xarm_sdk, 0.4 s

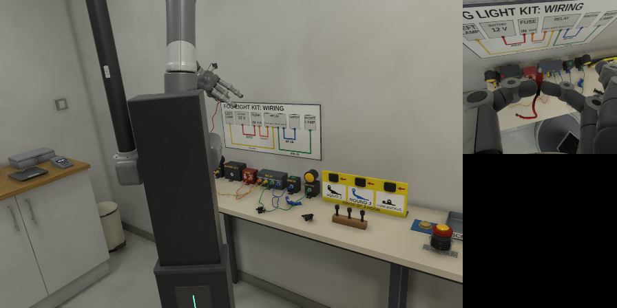R 588 -91 486, 38 -53 -76, -75 -66 8, 4, tips 0 -16 159, 30 94 177, 0 11 161, -30 104 173. Base. Camera -985 -242 733, 95 9 -31, 6 -99 -10
arm.set_servo_cartesian([588.3, -91.1, 485.7, 174.2, -40.1, -45.0])
arm.set_gripper_position(22)
arm.move_thumb(0.0, -15.8, 158.8)
arm.move_index(30.3, 93.6, 176.7)
arm.move_middle(0.0, 11.4, 160.5)
arm.move_ring(-30.3, 103.8, 173.0)
base.move(0.0, 0.0, 0.0)

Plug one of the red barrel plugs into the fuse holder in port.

arm.set_servo_cartesian([640.5, -2.4, 420.7, 175.0, -39.7, -37.4])
arm.set_gripper_position(0)
arm.move_thumb(0.0, 1.1, 146.8)
arm.move_index(30.3, 93.7, 176.6)
arm.move_middle(0.0, -12.6, 144.5)
arm.move_ring(-30.3, 106.9, 171.0)
